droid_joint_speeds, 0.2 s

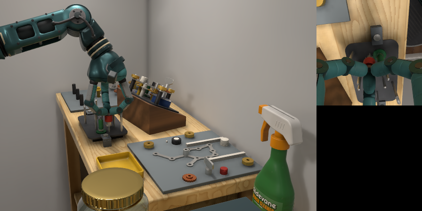R joints 39 -8 112 -24 -72 -143, 293 -224 66, 0 0 -100, -26 97 0, 6, tips 0 -12 136, 10 6 136, -9 5 136. Torso joints 775. Base. Camera -384 -744 379, 83 46 -32, 49 -87 1

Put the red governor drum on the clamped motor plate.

[0.00, -0.01, -0.08, -0.01, 0.08, 0.04, 1.00, 0.000, 0.000, 0.000, 0.000, 0.000, 0.000, 0.000, 0.000, 0.000, 0.000, 0.000, 0.000, 0.00]
